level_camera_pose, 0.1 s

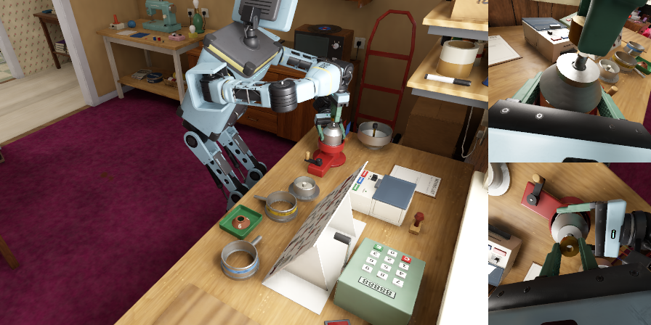R 366 714 1320, -1 100 -1, -18 1 98, 31. L 365 805 1311, 8 33 -94, -100 -1 -9, 85. Base. Camera 1687, -2 58 81, 100 3 0
R591678580499600499482501598031 L591701578508533406400499491085 B500500500

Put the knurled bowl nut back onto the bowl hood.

R591680580499600499482501598020 L591702578508533406400499491070
